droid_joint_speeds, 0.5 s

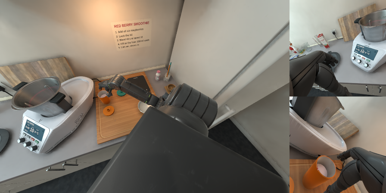R joints 11 28 -6 104 23 -59 9, 568 -277 158, 26 2 -97, 96 8 26, 81, tips 12 -10 103, 20 88 105, 5 90 105, -9 34 55, -18 32 50. L joints 72 67 -59 87 89 -67 13, 575 362 352, -7 -23 -97, -99 15 4, 78, tips 12 6 105, 17 -85 105, 3 -85 105, -11 -85 102, -24 -85 87. Torso joints 940. Base. Head -57 54. Camera 94 -61 691, 32 -50 -81, -84 -55 0

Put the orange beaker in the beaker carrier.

[0.21, -0.03, -0.11, -0.20, 0.09, -0.08, -0.09, 0.00, 0.000, 0.000, 0.000, 0.000, 0.000, 0.000, 0.000, 0.000, 0.000, 0.000, 0.000, 0.000, 0.000, 0.000, 0.000, 0.00, 0.00, 0.00, 0.01, 0.00, 0.00, 0.00, 0.03, 0.000, 0.000, 0.000, 0.000, 0.000, 0.000, 0.000, 0.000, 0.000, 0.000, 0.000, 0.000, 0.000, 0.000, 0.000, 0.000, 0.000, 0.000, 0.000, 0.00, 0.00]
